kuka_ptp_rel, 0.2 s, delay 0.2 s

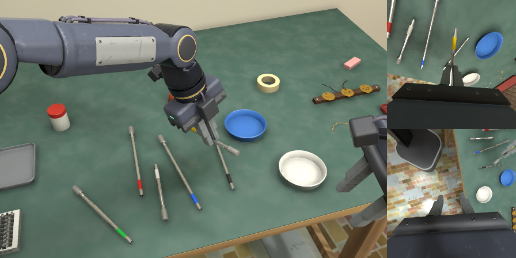R joints 16 25 3 83 -4 72 45, 487 -310 218, -1 31 -95, 84 51 16, 40. L joints -21 68 -7 52 2 56 82, 639 -45 98, 10 -29 -95, 90 -39 21, 7. Torso joints 522. Camera 131 -233 655, 65 29 -70, 38 -92 -2

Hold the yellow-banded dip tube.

R: PTP_REL {A1 -1.51, A2 5.69, A3 -2.45, A4 -7.07, A5 7.92, A6 3.40, A7 20.02}
R: GRIP(23.7)
L: PTP_REL {A1 0.53, A2 -2.08, A3 1.21, A4 3.54, A5 4.07, A6 -3.91, A7 4.40}
L: GRIP(0.0)
